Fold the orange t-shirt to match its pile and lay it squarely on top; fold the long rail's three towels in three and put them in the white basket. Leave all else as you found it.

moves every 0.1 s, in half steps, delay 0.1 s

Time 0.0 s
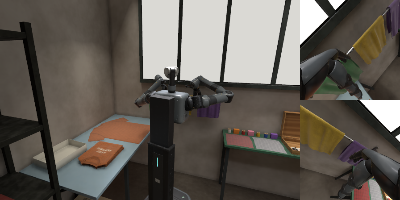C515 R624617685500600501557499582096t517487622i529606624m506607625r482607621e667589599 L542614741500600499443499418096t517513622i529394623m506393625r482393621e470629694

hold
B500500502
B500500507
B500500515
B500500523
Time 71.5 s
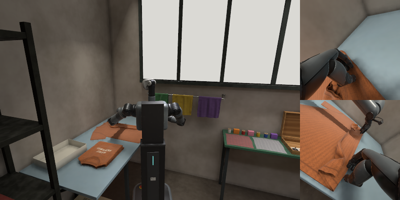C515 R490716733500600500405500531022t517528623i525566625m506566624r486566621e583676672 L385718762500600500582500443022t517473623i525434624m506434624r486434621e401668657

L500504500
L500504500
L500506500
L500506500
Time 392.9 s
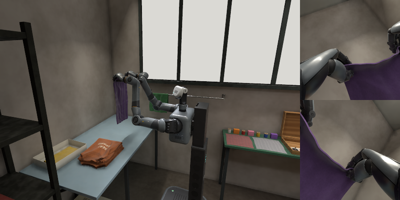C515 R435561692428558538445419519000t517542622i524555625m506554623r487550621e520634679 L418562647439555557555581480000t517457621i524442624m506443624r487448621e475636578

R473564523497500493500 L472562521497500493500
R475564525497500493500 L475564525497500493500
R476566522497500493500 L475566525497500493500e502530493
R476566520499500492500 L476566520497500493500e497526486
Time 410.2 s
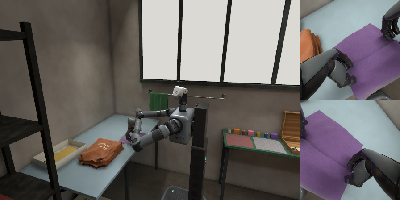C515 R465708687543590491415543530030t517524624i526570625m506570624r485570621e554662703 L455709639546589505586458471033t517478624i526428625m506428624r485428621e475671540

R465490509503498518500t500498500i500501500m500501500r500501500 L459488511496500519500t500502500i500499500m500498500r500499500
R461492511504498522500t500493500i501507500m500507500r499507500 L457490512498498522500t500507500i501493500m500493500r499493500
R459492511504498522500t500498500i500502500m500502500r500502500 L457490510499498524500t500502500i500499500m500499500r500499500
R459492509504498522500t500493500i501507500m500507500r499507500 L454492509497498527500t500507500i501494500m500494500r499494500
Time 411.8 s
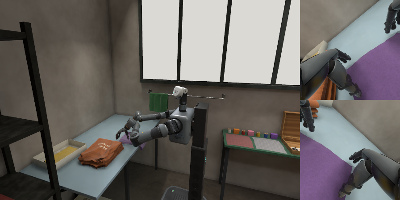C515 R440710694500600500404500529096t517489622i529605624m506605625r482604621e553667700 L429711645500600500597500477096t517511622i529397625m506395625r482396621e473666550

hold
Rr500501500
L499500498
hold
hold
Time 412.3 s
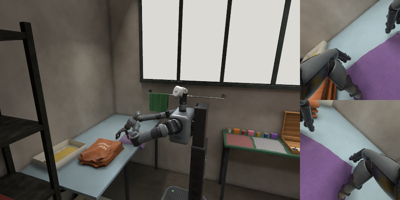C515 R440710694500600500404500529096t517487622i529602625m506607625r482607621e553667700 L429712645500600500597500477096t517513622i529397625m506393625r482393621e473666550

hold
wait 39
R497506499t500502501i500501500m500499500r500498500 L500506500t500499501i500499500m500501500r500502500
R497512497498500501500t500507502i500498501m500498500r500496500 L497514499t500497501i500501500m500503500r500503500
R497516497t500501501i500501500m500499500 L497516499503500501500
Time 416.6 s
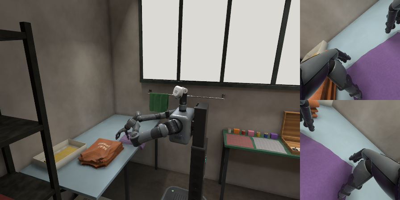C515 R440711694500600500404500529096t517488622i529602625m506607625r482606621e553667700 L428713645500600500597500477096t517513622i529396624m506394625r482394621e473666550

R497516497498498501500t500508502i500495501m500495500r500497500 L497516499t500498501i500502501r500502500
R497514497498498501500t499501501i500501500 L497514497502500499500t500497501i500502501m500499500r500502500
R497516497498500501500i500499500m500499500r500498500 L497514499502500499500t500493502i500504501m500501500r500504500
R497516497498500501500i500502500m500501500r500498500 L497514499502500499500t500497501i500502500m500504500
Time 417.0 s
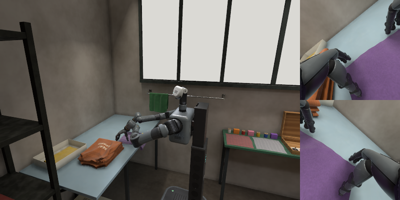C515 R439715693500600498404500528091t517494624i528600625m506602625r482602621e553669699 L428716645500600502597500477095t517509623i529399625m506396625r482397621e474667549

R499514496498500501500t500504501i500496500m500498500r500498500 L497514499502500499500t500494502i500503501m500502500r500502500
R499508498t500501501i500499500m500498500 L497510499t500501500i500499500m500501500
R499502498t500503501m500500499 Lt500498500i500501500m500501500
Rt500499500m500499500 Lt500492501i500506500m500503500
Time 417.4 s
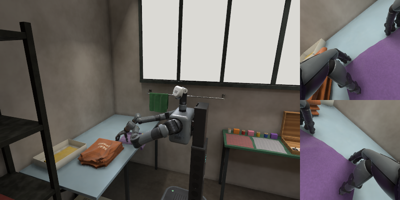C515 R438717692500600497404501528089t517494624i528598625m506601625r483600621e552670698 L427719645501600503597500477088t517504624i528401626m506398625r483400621e475669549

Lt500501500i500498499m500500499
R500500500m500498500 Lt500496501i500498499m500502500
R500502500 L500502500t500507499m500499500
R500506500 L500504500i501495498m500501500
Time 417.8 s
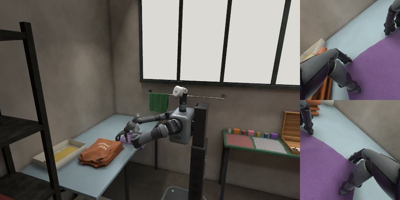C515 R438717692500600497404500528089t517494624i528599625m506600625r483600621e552670698 L427719645501600503597500477082t517501625i528406627m506400624r483400621e475669549

R500506500 L500506500i501495498
R500506500 L500506500
R502508499 L500508500m500499500
R502508499 L500508500i501493498m500501500r500501500
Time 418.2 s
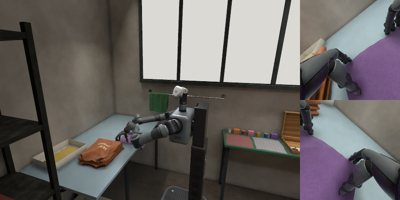C515 R438718692499600497404500528089t517494624i528599625m506600624r483600621e552670698 L427720645501600503597500477087t517507624i528406627m506401624r483400621e475669549

Ri500500499 L500508500t500496501i501494498m500502500r500505500
R500508500t500499499i500500499 L500510500500500500500t500491502i501497499m500503500
Lt500490502i500498500m500503501
R500510500t500501499i500497500m500496500r500498500 Lt500489502i500499500m500503500
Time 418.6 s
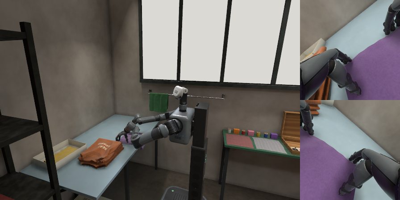C515 R438718692499600497404500528090t517494624i528599624m506601624r483600621e552670698 L427720645500600503597501477084t517505624i528405627m506403624r483404621e475670549

R502510499t500503501m500498501r501493500 L500510500t500484502i500503501m500504500r500501500
R506510498t500512502i499492501m500495501r501492500 L502510499t501484502i500505501m500504500
R506510500t501520503i499489502m500492501r501493500 L504510499t501485501i500506501r500501500
R506510500t501521501i499489501 L503510497t501488500m500502500r500501500
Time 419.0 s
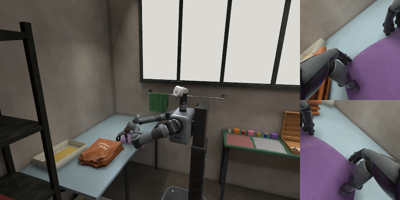C515 R439718692499600497404499528083t516497624i528594625m506599624r483593621e553671698 L428720645501600503597500477072t516495626i528407627m506407625r483405621e475670549

R506512500m500494500 L503510497i500503500m500502500r500502500
R504512499t501514500i500495500m500496500r500498500 L501510497t501492500i500503500
R504512499t501512499i500495500m500495500r500495500 L501510497t501493499i500503499m500502500r500502500
R504512500t501512498i500494499m500494499r501494500 L501510497m500502500r500502500
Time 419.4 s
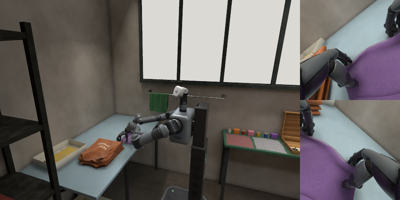C515 R441718691500600497404501528058t516512625i527583626m506590625r484589621e554671699 L430720644501600503597500477061t517487626i527412627m506409625r483407621e475670548

R504512500t501511498i500494499m500494499r500495500 L501510497t501494499i500502499m500503500r500503500
R504510500t501514497i499490498m500490499r501492500 L501510497t500492498i500504499m500505499r500505500
R504510500t501514497i499489498m500489499r501489500 L502508499t500492498i500505499m500506499r501506500
R504510500t501513498i499490499m500490500r501489500 L504508499t500489497i500508498m500508499r501508500
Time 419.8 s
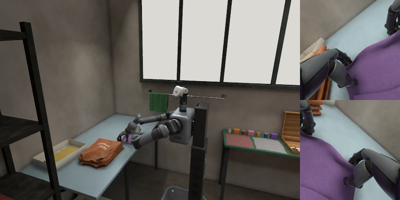C515 R442718691500600497404501528038t517523623i526574624m506582624r484582621e555671699 L431720644501600503597500477052t517483624i527415626m506413624r484411621e475670548

R504508500t501510498i499492499m500492500r501490500 L504508499t501488497i499510498m500510499r501511500
R506508500t501508498i499493499m500493500r501492500 L504508499t501488497i499511498m500511499r501511500
R506508500t501507499i499494499m500493500r501493500 L504506499t501489498i499509499m500510500r501510500
R509508501t500506499i500495499m500494500r500495500 L506506500t500492499i499507499m500508500r501508500
